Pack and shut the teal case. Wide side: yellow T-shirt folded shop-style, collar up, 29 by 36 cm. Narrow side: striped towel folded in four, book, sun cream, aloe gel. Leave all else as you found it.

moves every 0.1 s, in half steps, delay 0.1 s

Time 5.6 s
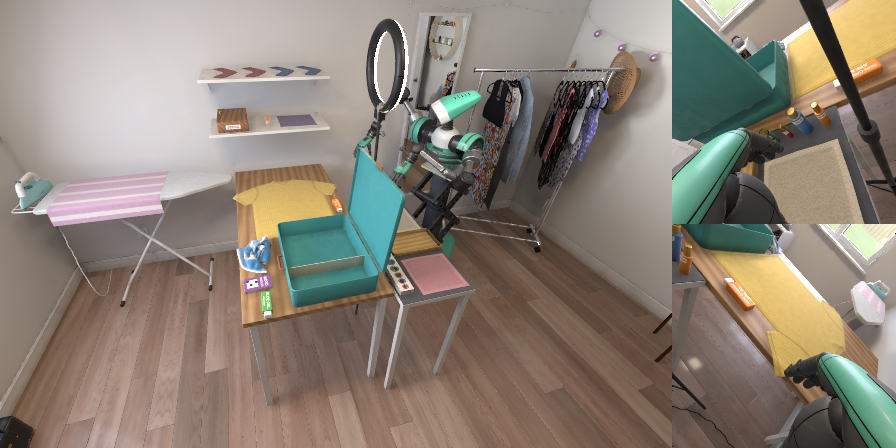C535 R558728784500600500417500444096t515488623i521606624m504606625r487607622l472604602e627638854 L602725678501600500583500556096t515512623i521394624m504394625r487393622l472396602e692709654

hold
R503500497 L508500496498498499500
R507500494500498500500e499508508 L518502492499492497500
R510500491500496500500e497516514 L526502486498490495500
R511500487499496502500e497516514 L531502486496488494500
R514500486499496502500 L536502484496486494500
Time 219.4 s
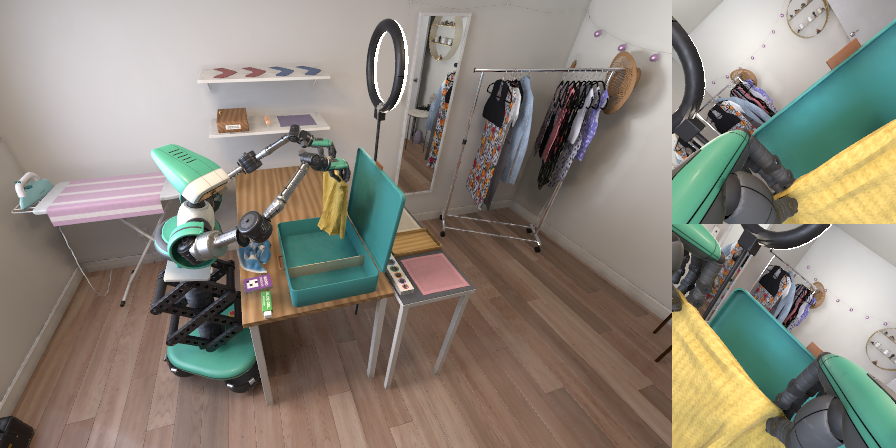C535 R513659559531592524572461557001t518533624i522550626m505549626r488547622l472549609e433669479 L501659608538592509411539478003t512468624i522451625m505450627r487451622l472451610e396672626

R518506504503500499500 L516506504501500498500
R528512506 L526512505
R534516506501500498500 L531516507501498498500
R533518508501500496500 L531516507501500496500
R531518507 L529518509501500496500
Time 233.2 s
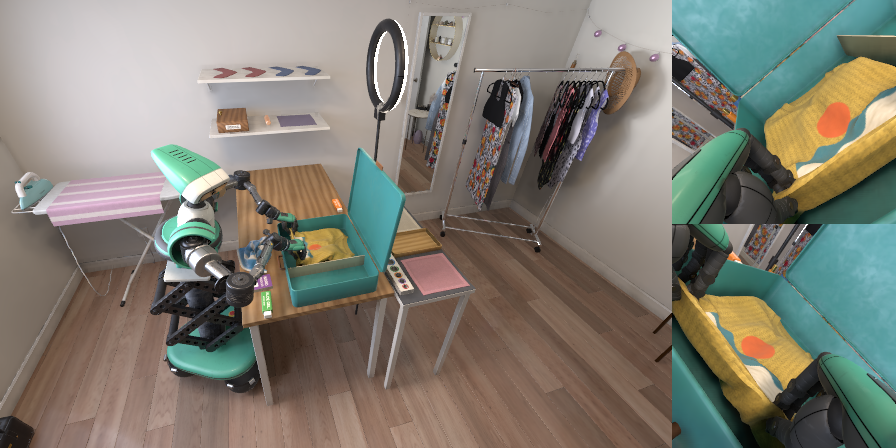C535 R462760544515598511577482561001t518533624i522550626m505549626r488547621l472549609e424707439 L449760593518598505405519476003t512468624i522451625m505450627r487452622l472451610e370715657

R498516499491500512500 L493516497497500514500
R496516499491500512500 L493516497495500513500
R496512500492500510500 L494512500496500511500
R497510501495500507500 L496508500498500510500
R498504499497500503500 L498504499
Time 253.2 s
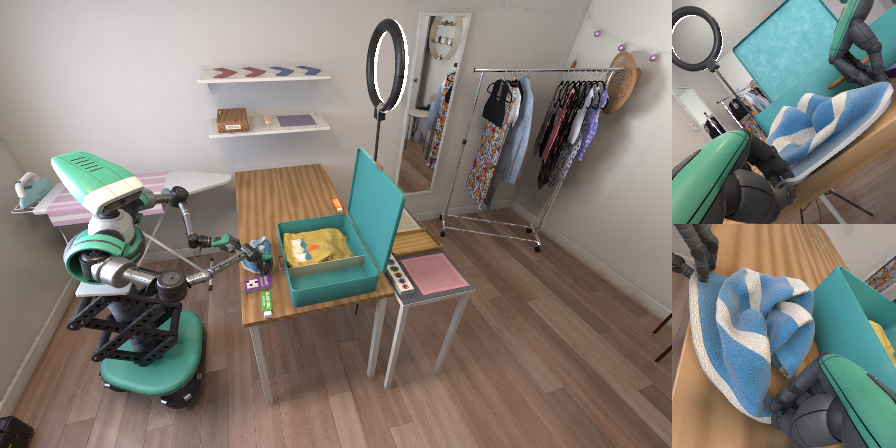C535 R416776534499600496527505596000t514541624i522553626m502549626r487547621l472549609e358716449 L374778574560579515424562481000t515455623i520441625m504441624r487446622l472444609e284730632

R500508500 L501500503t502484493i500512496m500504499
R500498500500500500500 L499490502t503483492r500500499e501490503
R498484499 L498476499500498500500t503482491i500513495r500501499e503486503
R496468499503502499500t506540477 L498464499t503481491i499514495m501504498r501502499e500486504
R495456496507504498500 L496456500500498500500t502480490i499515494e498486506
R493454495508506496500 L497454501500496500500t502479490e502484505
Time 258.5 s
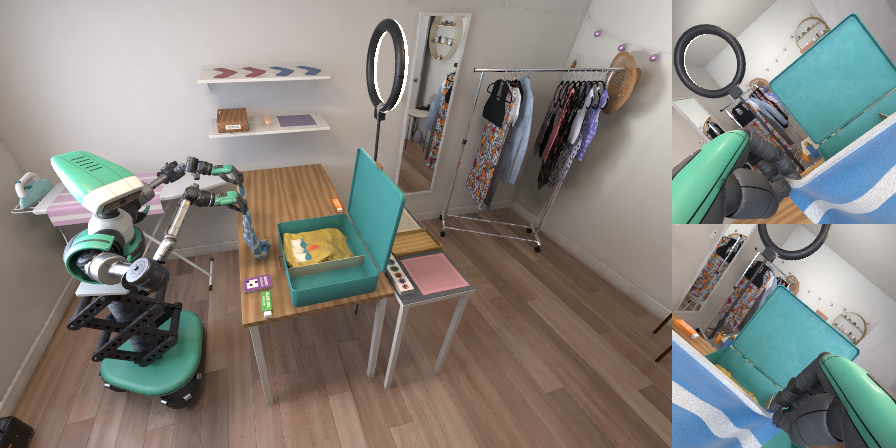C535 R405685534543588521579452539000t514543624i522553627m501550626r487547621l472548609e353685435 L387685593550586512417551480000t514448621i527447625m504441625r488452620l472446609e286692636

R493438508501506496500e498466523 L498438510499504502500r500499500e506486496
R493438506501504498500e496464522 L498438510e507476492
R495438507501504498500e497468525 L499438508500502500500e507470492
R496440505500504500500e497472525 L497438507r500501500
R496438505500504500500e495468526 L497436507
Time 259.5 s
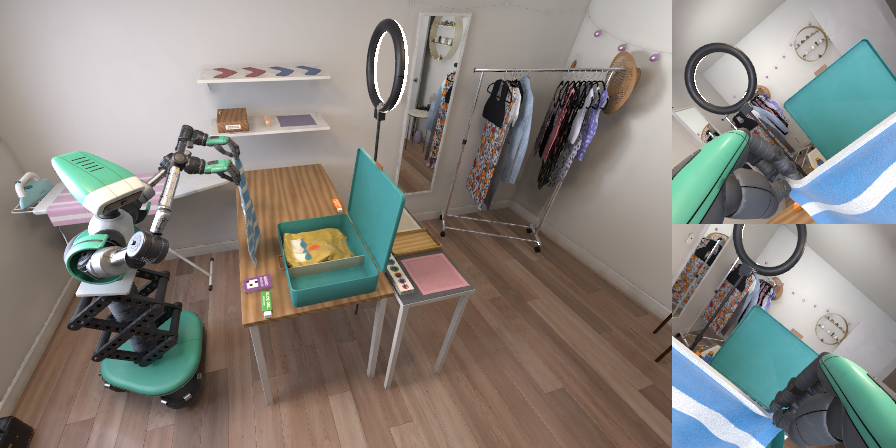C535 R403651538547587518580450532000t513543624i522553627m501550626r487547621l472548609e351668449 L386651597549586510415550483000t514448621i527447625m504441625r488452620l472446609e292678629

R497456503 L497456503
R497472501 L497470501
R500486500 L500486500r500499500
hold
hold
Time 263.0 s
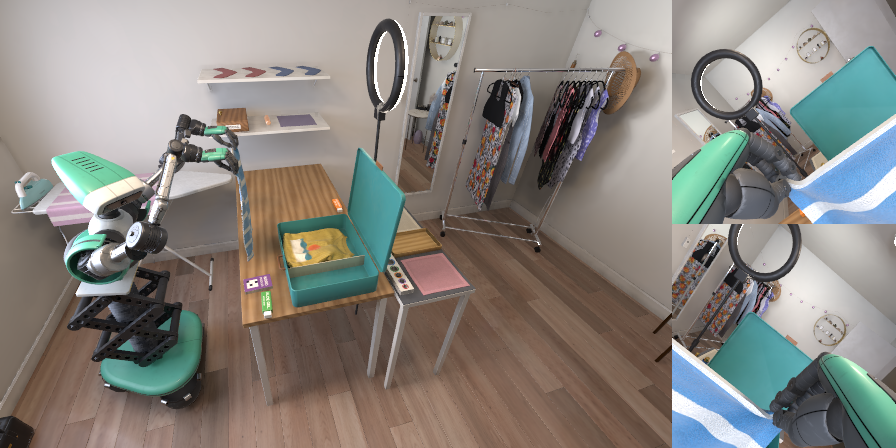C535 R403641539546587518581450532000t513543624i522553627m501550626r487547621l472548609e349664454 L386642597550586510415551483000t514448621i527447625m504441625r488452620l472446609e295673625

Lr500498501
hold
Lr500501500
Lr500501499
hold
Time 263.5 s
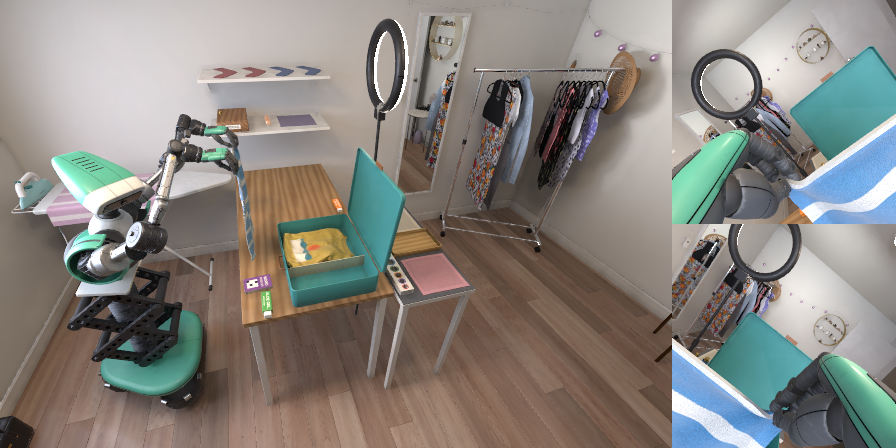C535 R403641539546587518581450532000t513543624i522553627m501550626r487547621l472548609e349664454 L386642597550586510415551483000t514448621i527447625m504441625r488451621l472446609e295673625

Lr500499500
Lr500501500
hold
Lr500501500
Lr500498501
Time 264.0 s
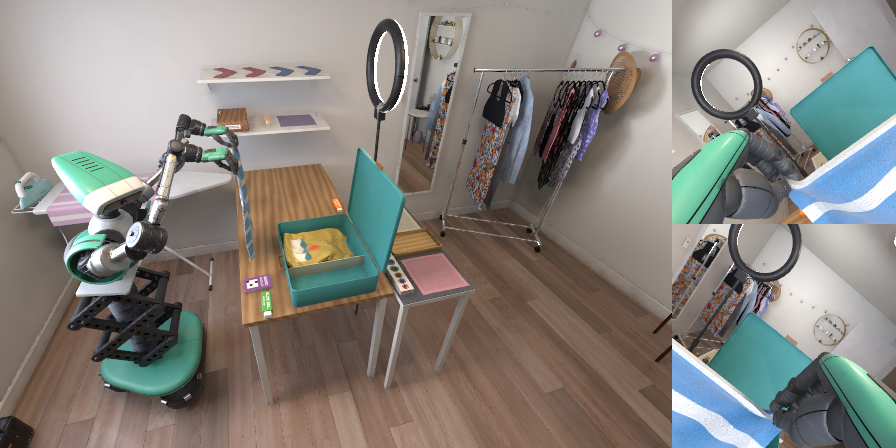C535 R403641539546587518581450532000t513543624i522553627m501550626r487547621l472548609e349664454 L386642597550586510415551483000t514448621i527447625m504441625r488453620l472446609e295673625

hold
hold
hold
Lr500501499
hold
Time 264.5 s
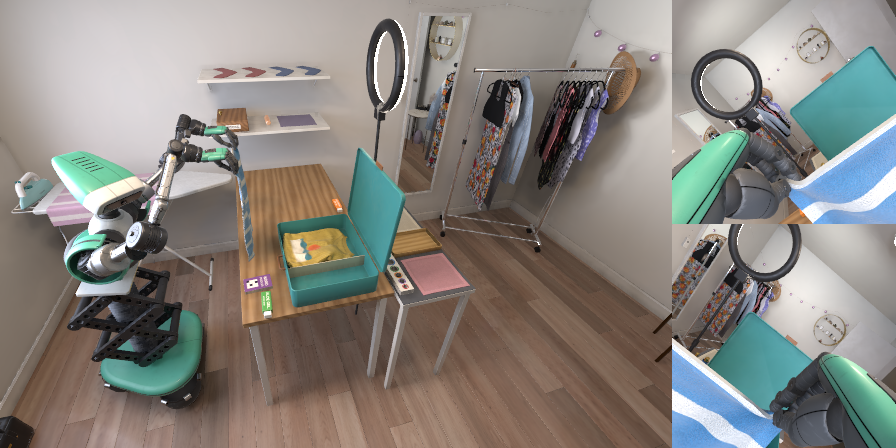C535 R403641539546587518581450532000t513543624i522553627m501550626r487547621l472548609e349664454 L386642597550586510415551483000t514448621i527447625m504441625r488451621l472446609e295673625

hold
Lr500501500
hold
hold
Lr500499500
Lr500498501
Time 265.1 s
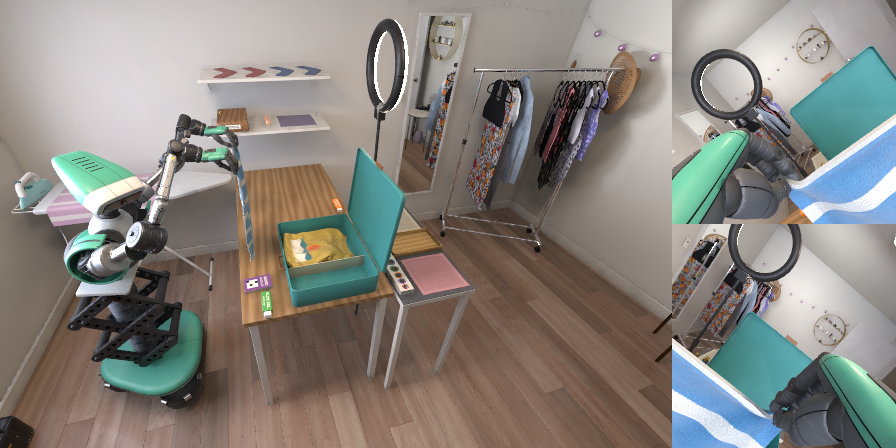C535 R403641539546587518581450532000t513543624i522553627m501550626r487547621l472548609e349664454 L386642597550586510415551483000t514448621i527447625m504441625r488453620l472446609e295673625

hold
Lr500501500
Lr500501499
hold
Lr500499500
Lr500501500
B501502500
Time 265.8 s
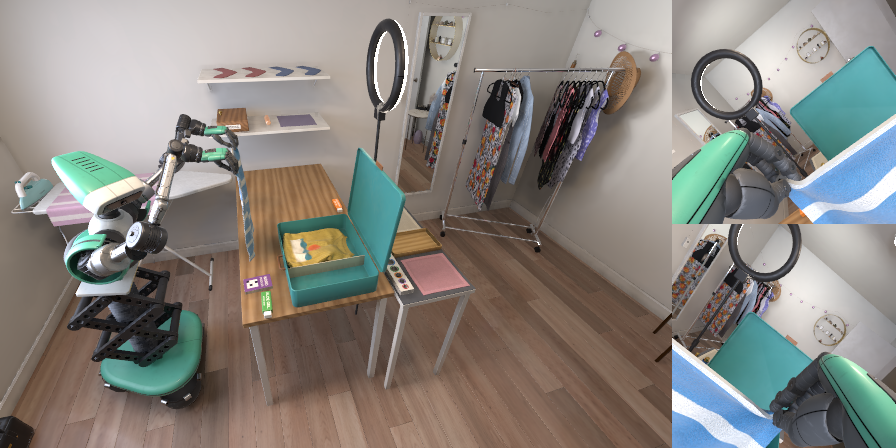C535 R403641539546587518581450532000t513543624i522553627m501550626r487547621l472548609e349664454 L386642597550586510415551483000t514448621i527447625m504441625r488452620l472446609e295673625

Lr500501500 B503509501
Lr500498501 B507520502
B512533503
B516543504
R501502515498502499500 B518551505
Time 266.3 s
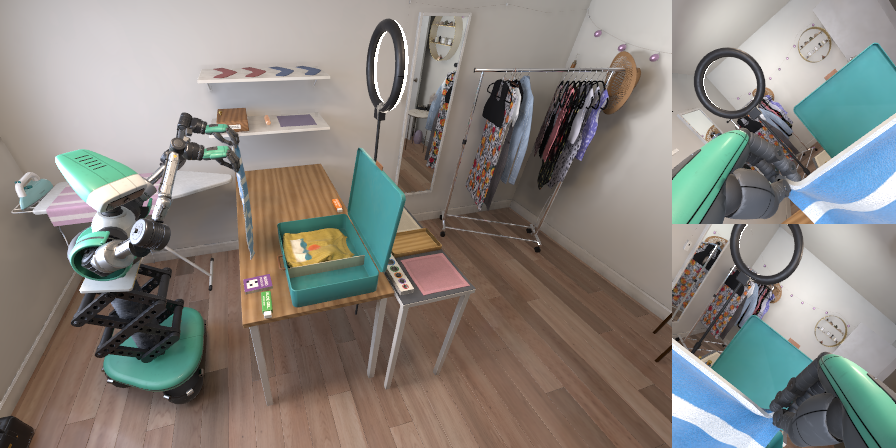C535 R403641546546586519580450532000t513543624i522553627m501550626r487547621l472548609e350664463 L386641605550586511416551483000t514448621i527447625m504441625r488451621l472446609e295673634

Lr500501499 B520556505
L497498501500502500500 B521559505
B521558505
Lr500501500 B520556505
B518551505
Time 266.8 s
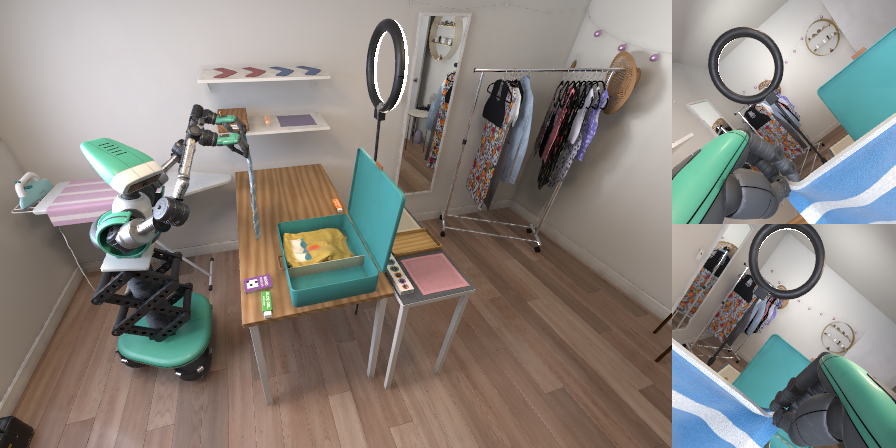C535 R405641583546587519580450533000t513543624i522553627m501550626r487547621l472548609e353663498 L386642642549586511416550482000t514448621i527447625m504441625r488452620l472446609e294673667

B515543504
Lr500499500 B512533503
Lr500498501 B508522502
B504510501
Lr500501500 B503502501
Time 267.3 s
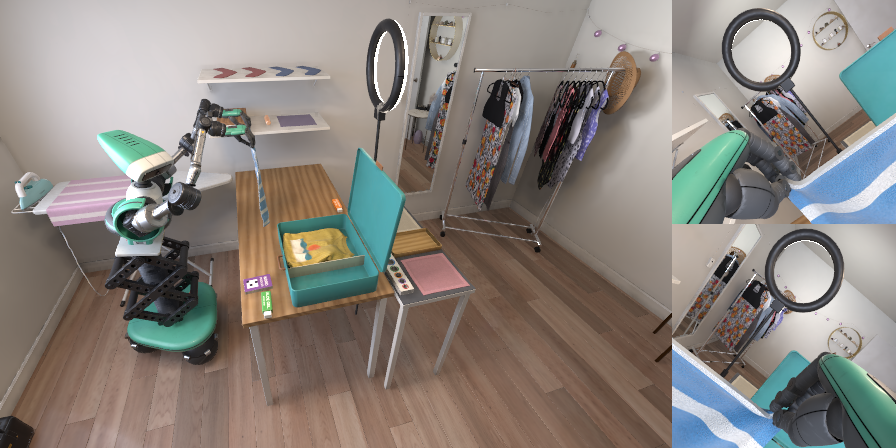C535 R405642609546587519579450534000t513543624i522553627m501550626r487547621l472548609e354663522 L385642667549586511416550480000t514448621i527447625m504441625r488452620l472446609e293673691

Lr500501499 B507500502
B513502502
Lr500499500 B520503503
Lr500501500 B525504504
B529505506
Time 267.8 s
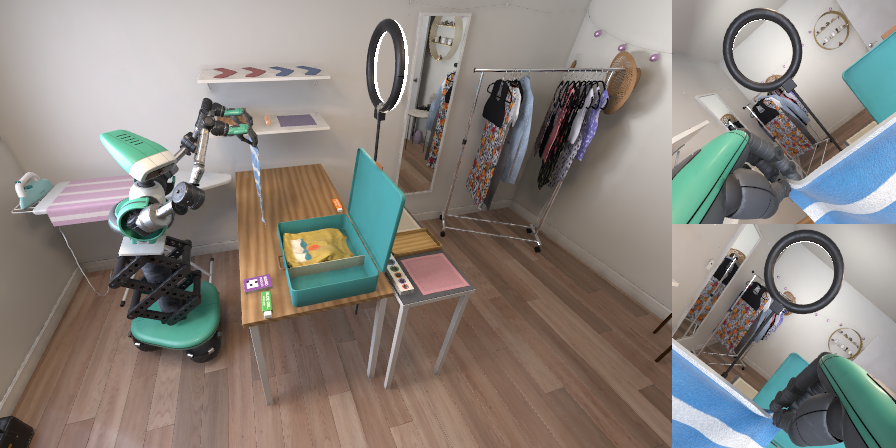C535 R409641611546586520579450535000t513543624i522553627m501550626r487547621l472548609e360663525 L389641669549586512416551480000t514448621i527447625m504441625r488452620l472446609e297673693

B532505506
Lr500498501 B534505506
B535505506
R500500500 B535505506
B533505506
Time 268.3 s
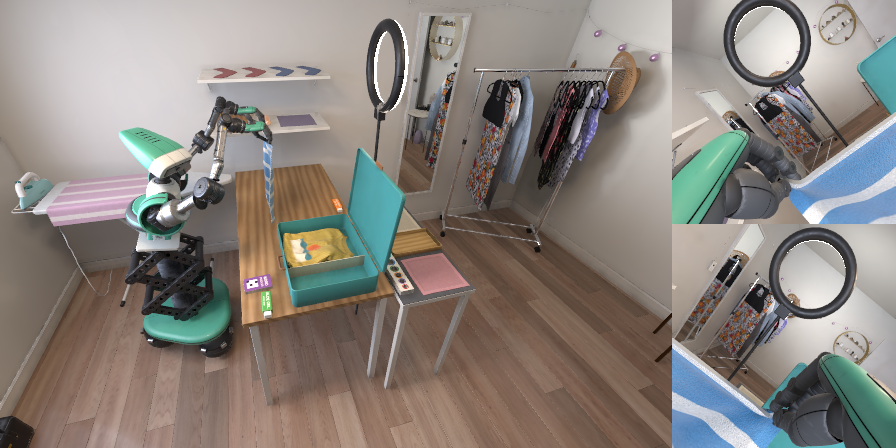C535 R424641623546586521578450537000t513543624i522553627m501550626r487547621l472548609e377663536 L403641681549586513417551478000t514448621i527447625m504441625r488451621l472446609e310673703

Lr500501499 B531505505
B528504505
B524503504
Lr500501500 B519503503
B514502502
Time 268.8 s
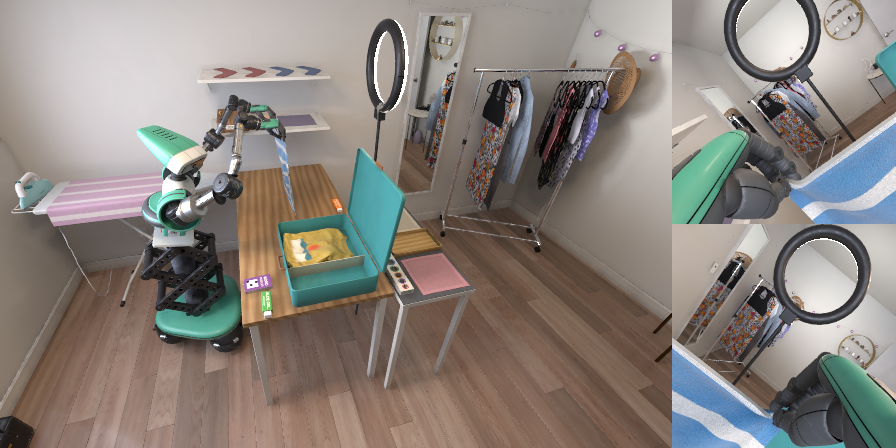C535 R438642634545587522578450538000t514543624i522553627m501550626r487547621l472548609e392663545 L416642691548586514417550476000t514448621i527447625m504441625r488452620l472446609e322673711

B508501502
Lr500499500
hold
hold
Lr500501500
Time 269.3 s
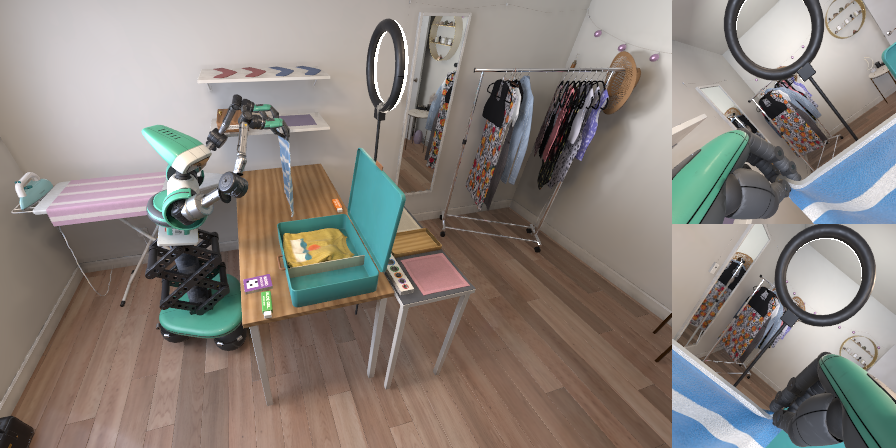C535 R441641637545587522578450539000t514543624i522553627m501550626r487547621l472548609e396663548 L419642694548586514417550476000t514448621i527447625m504441625r488452620l472446609e325673713

hold
hold
Lr500499500
Lr500498501
hold
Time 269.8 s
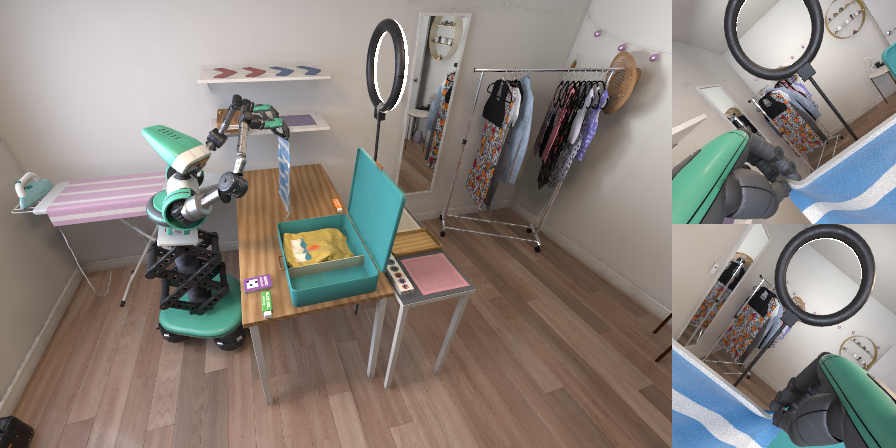C535 R441642637545587522578450539000t514543624i522553627m501550626r487547621l472548609e396663548 L419642694548586514417550476000t514448621i527447625m504441625r488452620l472446609e325673713

Lr500501500
Lr500501499
hold
Lr500499500
Lr500501500
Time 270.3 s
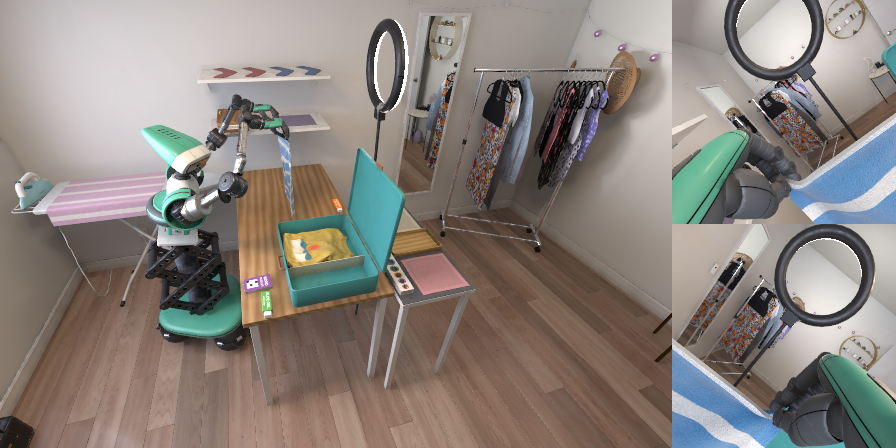C535 R441641637545587522578450538000t514543624i522553627m501550626r487547621l472548609e396663548 L419642694548586514417550476000t514448621i527447625m504441625r488452620l472446609e325673713

hold
Lr500501500
Lr500498501
hold
hold
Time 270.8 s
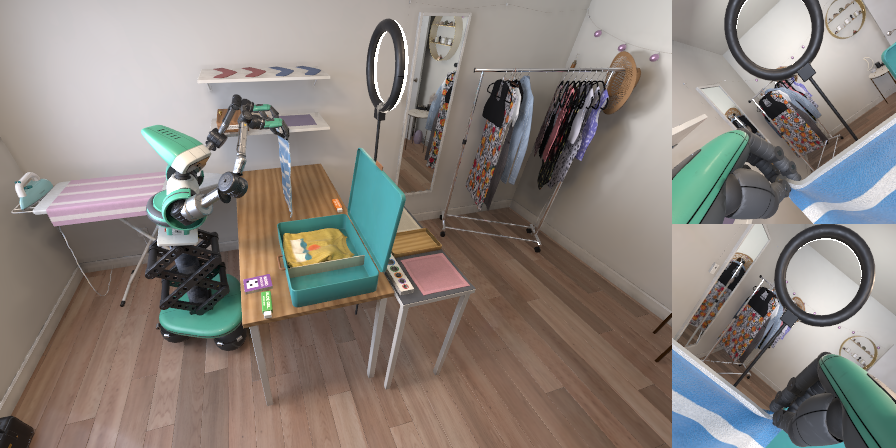C535 R441641637545587522578450538000t514543624i522553627m501550626r487547621l472548609e396663548 L419642694548586514417550476000t514448621i527447625m504441625r488452620l472446609e325673713

hold
Lr500501499
hold
hold
Lr500501500
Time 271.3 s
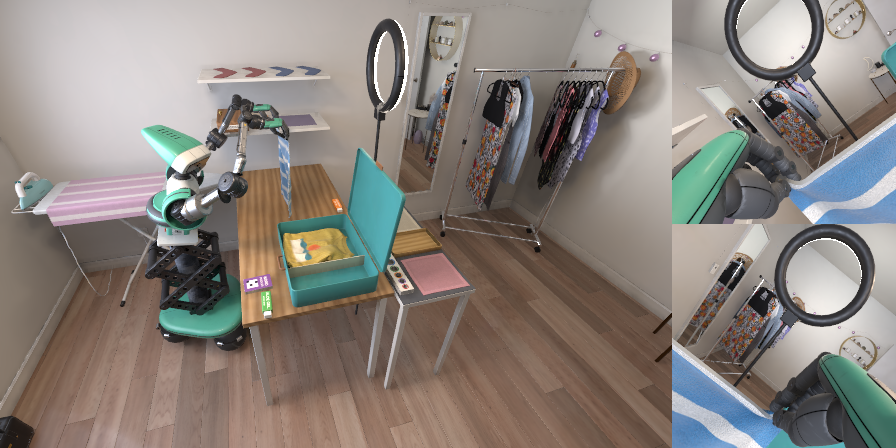C535 R441641637545587522578450538000t514543624i522553627m501550626r487547621l472548609e396663548 L419642694548586514417550476000t514448621i527447625m504441625r488452620l472446609e325673713

hold
hold
Lr500499500
Lr500498501
Lr500499500
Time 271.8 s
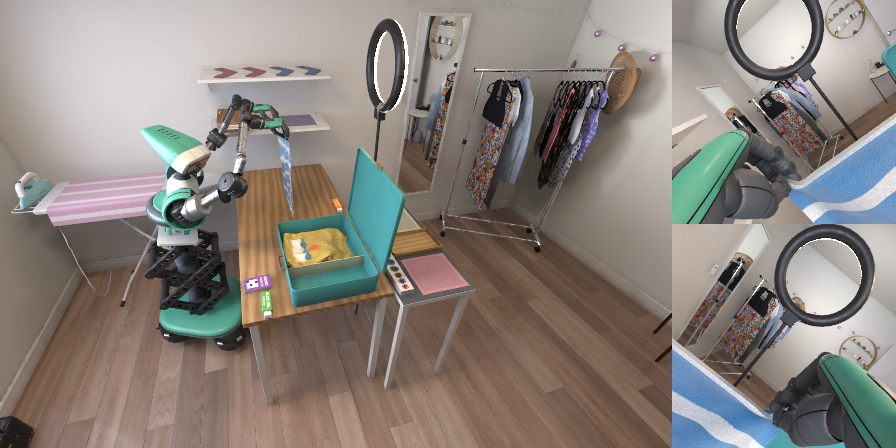C535 R441641637545587522578450538000t514543624i522553627m501550626r487547621l472548609e396663548 L419642694548586514417550476000t514448621i527447625m504441625r488452620l472446609e325673713

Lr500501500
hold
hold
Lr500498500
hold
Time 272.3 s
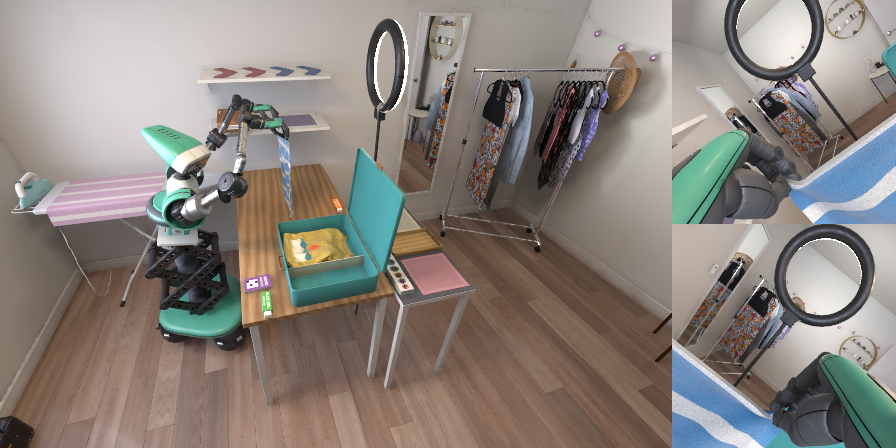C535 R441641637545587522578450538000t514543624i522553627m501550626r487547621l472548609e396663548 L419642694548586514417550476000t514448621i527447625m504441625r488452620l472446609e325673713

Lr500499500
Lr500502499
hold
hold
hold
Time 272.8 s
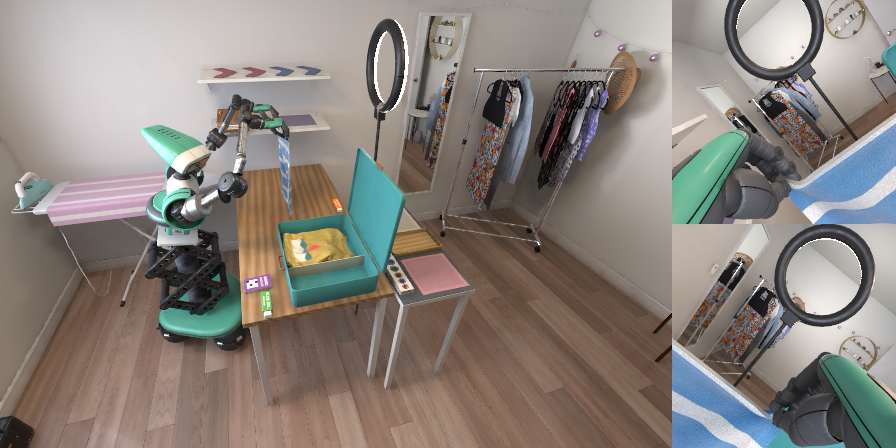C535 R441641637545587522578450538000t514543624i522553627m501550626r487547621l472548609e396663548 L419642694548586514417550476000t514448621i527447625m504441625r488452619l472446609e325673713

hold
hold
hold
hold
hold
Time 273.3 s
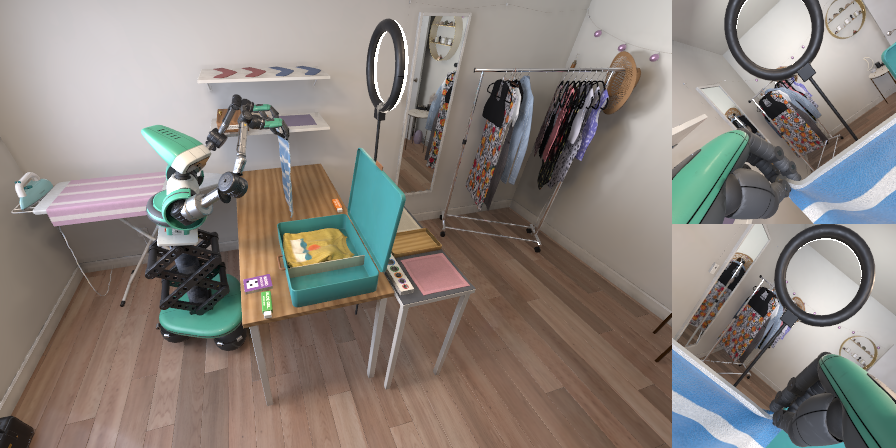C535 R441641637545587522578450538000t514543624i522553627m501550626r487547621l472548609e396663548 L419642694548586514417550476000t514448621i527447625m504441625r488453619l472446609e325673713

hold
R500500500 L502500501
R507500503501502498500 L511500504501502498500
R517500506501504496500 L522500510501504496500
R528500510502504494500 L535500515502504494500
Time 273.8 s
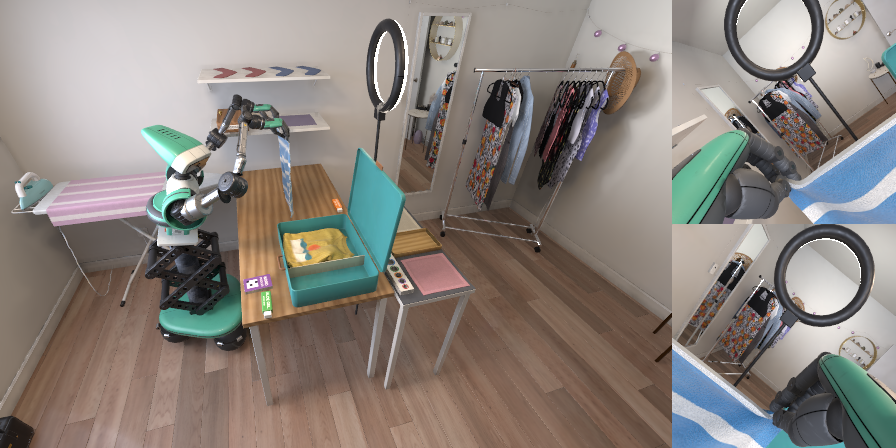C535 R442641637546586522577449538000t514543624i522553627m501550626r487547621l472548609e396664548 L420642694549586514417551477000t514448621i527447625m504441625r488453619l472446609e326673713

R536500513503506493500 L544500519501504492500
R537502514503506493500 L547502517501506492500
R536502513505506493500 L546502519501506492500
R536502513505504493500 L546502519501504492500
R537502514503504493500 L545502517503504491500
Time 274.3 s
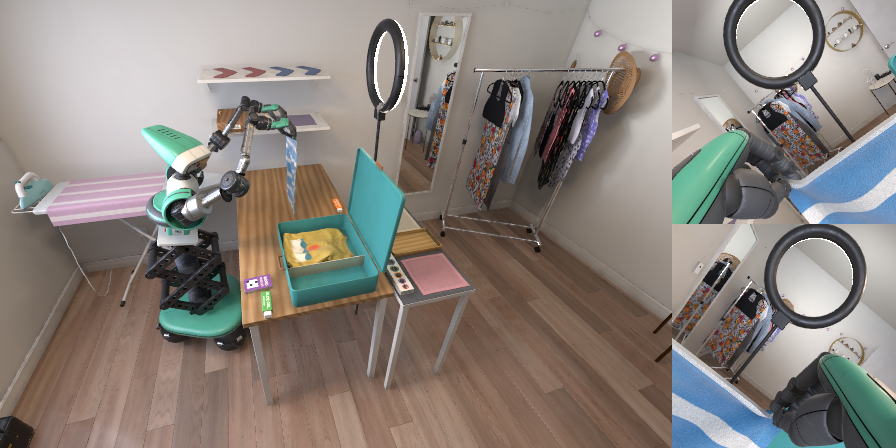C535 R451642640551583522576444533000t513543624i522553627m501550626r487547621l472548609e396665552 L432642699555583512419556481000t514448621i527447625m504441625r488453619l472446609e330676712

R540504513503504493500 L545502517503504491500
R540504513503504491500 L545502517501502492500
R538504512503502491500e501504509 L544502514501502492500e516500491
R539506510505502493500 L545504512502502490500
R543506510505502493500 L546506515502500490500
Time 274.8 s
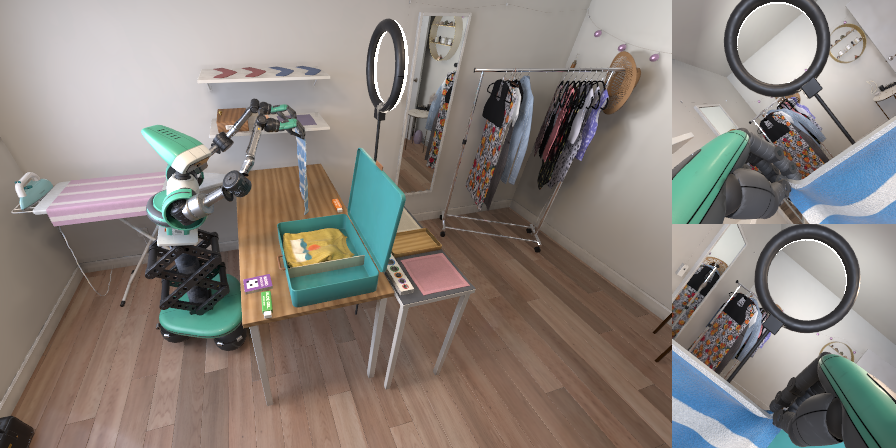C535 R462643645558579522573438529000t513543624i522553627m501550626r487547621l472548609e397666556 L445643703561579512423562484000t514448621i527447625m504441625r488453619l472446609e335677708

R546510513503500491500 L548510516501500492500
R552516515503500491500 L551514517502500490500
R555520514503500491500 L554518516502500490500
R546524513503500491500 L546524513503500491500
R535526509503500493500 L534528511503500493500
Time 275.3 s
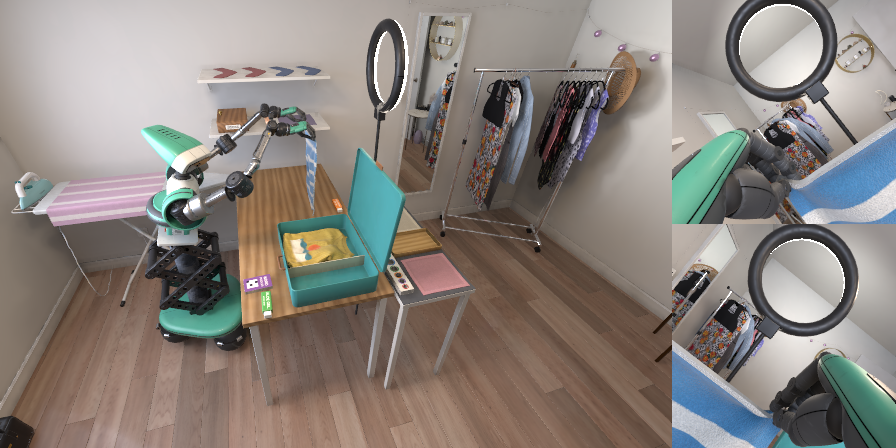C535 R476647648563574524569432527000t513543624i522553627m501550626r487547621l472548609e399670561 L459646707567573513428568486000t514448621i527447625m504441625r488453619l472446609e342679704

R518530504 L515530506
R498532499e509514482 L498534499
R483538494499500502500e509510471 L482538496499500502500
R474542490498500506500 L473542492498500506500e475522531
R470542489497500507500 L469542493497500507500e467518532
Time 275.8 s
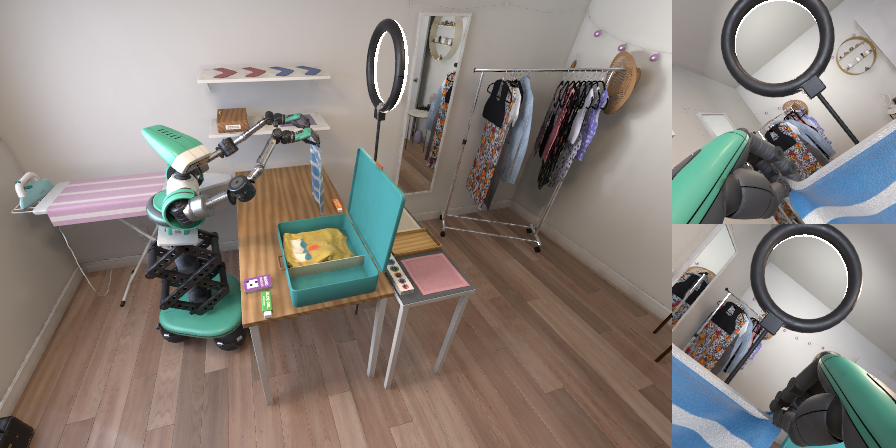C535 R479656650565572525567430526000t513543624i522553627m501550626r487547621l472548609e401675559 L462656708569571514430570486000t514448621i527447625m504441625r488453619l472446609e342685706

R469538491497500507500 L467538492499500508500e468516529
R467534490497500507500 L466534489499500508500
R464534489497500507500 L466534489498500510500
R464530489497500509500 L463532490498500510500
R464530489496500511500 L461530490498500510500m501512495
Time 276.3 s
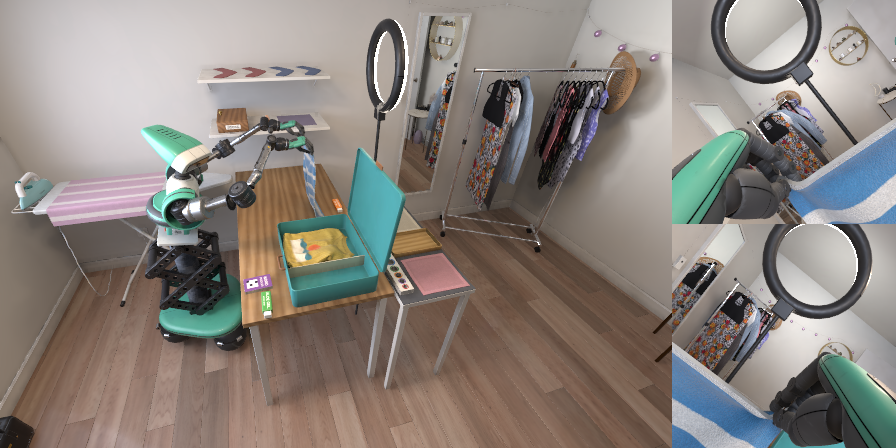C535 R470667647560576524571435528000t513543624i522553627m501550626r487547621l472548609e403678551 L453666706563576513425565485000t514448621i527447625m504441625r488453619l472446609e334690714

R461530490494500511500 L459528489496500511500
R460528487495500509500 L459530489498500512500
R460528487497500509500 L459530489498500512500
R462530488496500511500 L462530488498502512500
R464532489496500511500 L464530489498502510500
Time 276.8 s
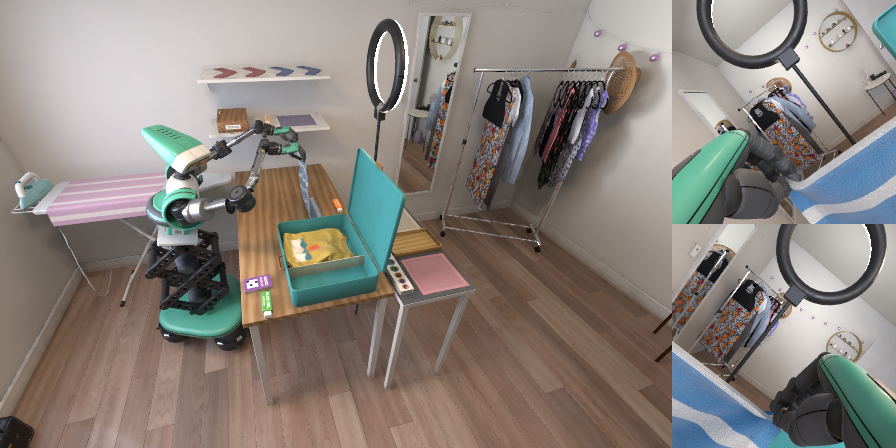C535 R460675644553582521576443530000t513543624i522553627m501550626r487547621l472548609e403680546 L443675703556582511420557484000t514448621i527447625m505441625r488453619l472446609e327693718

R465532491496500511500 L463530490498500510500
R466530489495500509500e499498487 L463530490498500512500
R464530489495500509500 L463530490498500512500
R462530488496500511500 L463530490498500512500
R464530489496500511500 L464530489498500512500e475502510
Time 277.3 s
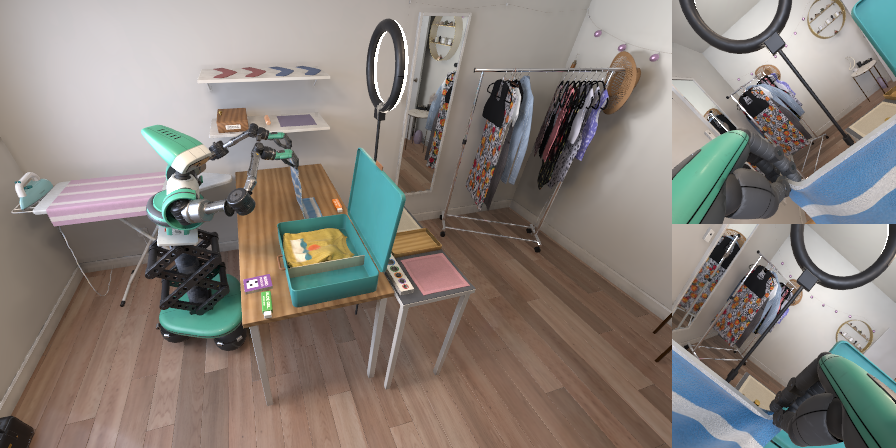C535 R450684641546587517581451532000t513543624i522553627m501550626r487547621l472548609e403681542 L432684700548587510414549483000t514447621i527447625m505441625r488453619l472446609e320696722

R466530489496500511500 L464532489498500512500e473498509
R464532489496500511500 L463532490498500512500
R464530489496500511500 L463532490498500512500
R463532490494500511500 L463532490498500510500
R465532491494500511500 L465530491497500509500l501501500
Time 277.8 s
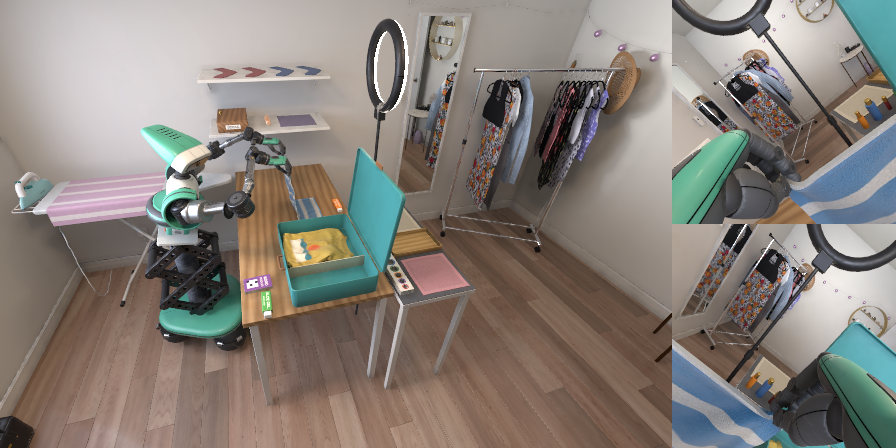C535 R439693638536592515586461533000t514544624i522553627m501550626r487547621l472548609e403683539 L422693697538592508410539482000t514447621i527447625m505441626r488453619l472446609e314697724

R464532489496500511500 L465530491498500512500
R464530489497500509500 L463530490498500512500
R464530489497502509500 L464530489498502512500
R464530489496500511500 L464530489498500512500
R464530489494500511500 L464532489498500510500
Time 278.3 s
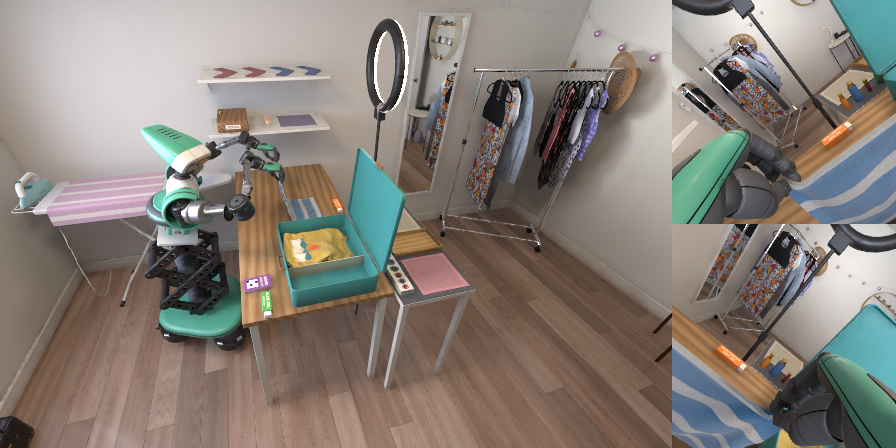C535 R429702635528595511589470534000t514544624i522553627m501550626r487547621l472548609e404686538 L412702694529595506406530481000t514447620i527447625m505440626r488453619l473447609e307698726

R466532489494500511500e500500496 L463532490498500510500
R465532491497500509500 L463530490498500512500
R463530490497500509500 L466530489498500512500
R464530489496500511500 L465530491498500510500
R464532489496500511500 L463532490498500510500
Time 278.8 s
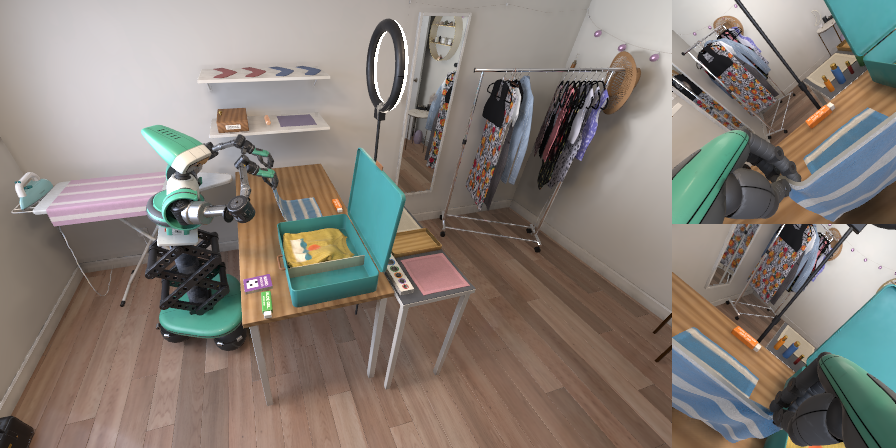C535 R419711632519598507591480535000t514544624i522553626m501550626r487547621l472548609e404687537 L402711691520598504404520481000t514447620i527447625m505440626r488453619l473447609e302700727

R464532489494500511500 L464530489498500512500
R464530489495500509500 L464530489496500511500
R466530489497500509500 L465530491497500509500
R471526491497500509500 L471526491499502508500
R479518492497500507500 L477518493499500508500
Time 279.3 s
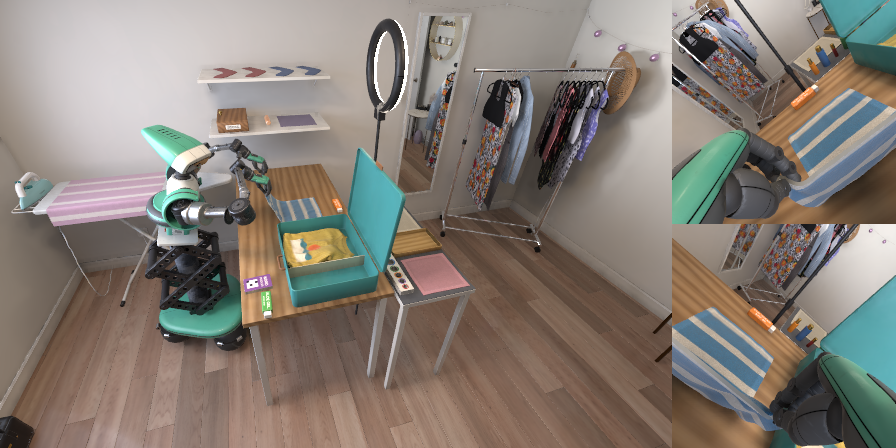C535 R409720629510599504593490536000t514544624i522553626m501550626r487547621l472548609e404691537 L392720688511599502403511480000t514447620i527447625m505440626r488453619l473447609e295701727

R489508496 L488510498
L496502499
R498500499
hold
hold
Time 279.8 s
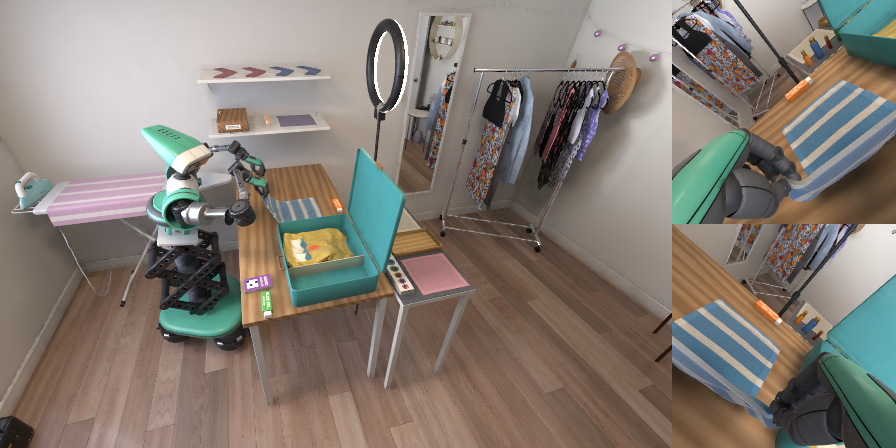C535 R406722628506600503593493536000t514544624i522553626m501550626r487547621l472548609e404692537 L388723687507600501402507480000t514447620i527447625m505440626r488453619l473447609e293701728

hold
hold
hold
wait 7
R493500497497500503500 L492500499499502504500
R482500496495498507500 L482500497500502506500
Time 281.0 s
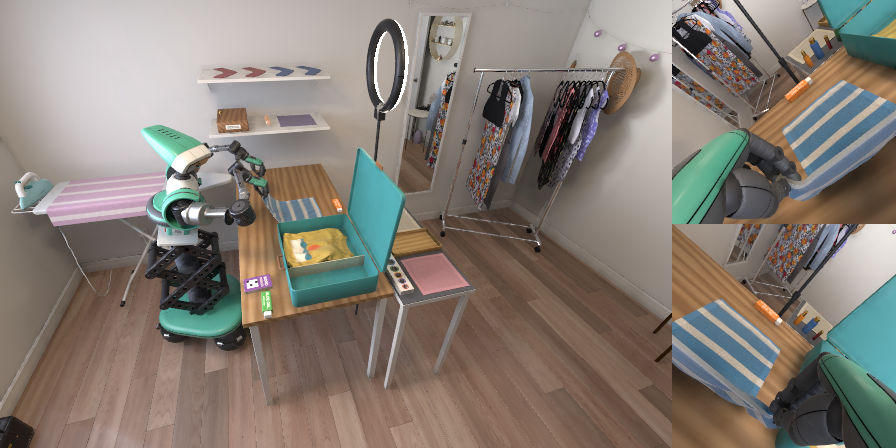C535 R405723628506600503593493536000t514544624i522553626m501550626r487547621l472548609e404692537 L388723687507600501402507480000t514447620i527447625m505440626r488453619l473447609e293701728

R472498496497498509500e499492502 L472498496498502510500t506473483e489490500
R466500494496498511500 L466500494497502514500e487486500
R464500493493496512500 L464500493499502515500e489492500
R464500493493496514500 L463500495499504515500
R466500494494498515500 L465500496497504514500
